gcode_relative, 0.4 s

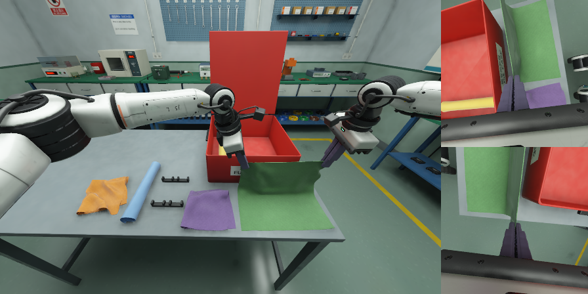R 544 -370 968, 17 -3 -98, 99 -1 17, 2. L 537 -84 965, 13 -34 -93, -99 1 -14, 2. Base. Head 0 36. Camera 158 0 1318, 81 0 -59, 0 -100 0

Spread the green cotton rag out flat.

T1 G91 G1 X-4.1 Y-1.0 Z-30.9 A0.4 B-3.4 C0.0 S0.1
T2 G91 G1 X-5.3 Y0.5 Z-30.9 A0.6 B-3.2 C0.5 S0.4
